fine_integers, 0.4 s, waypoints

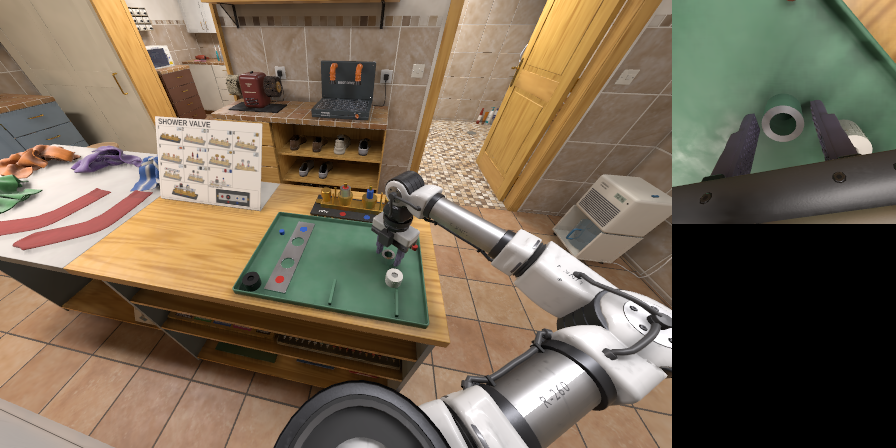R 690 -19 888, 1 0 -100, -54 -84 -1, 51. Base. Camera 251 21 1380, 72 19 -67, 25 -97 0
68996,-1934,88819,-30102,8890,-136,5131,0,0,0

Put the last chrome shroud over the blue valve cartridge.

68997,-1938,88828,-30099,8888,-136,1287,6,2,1
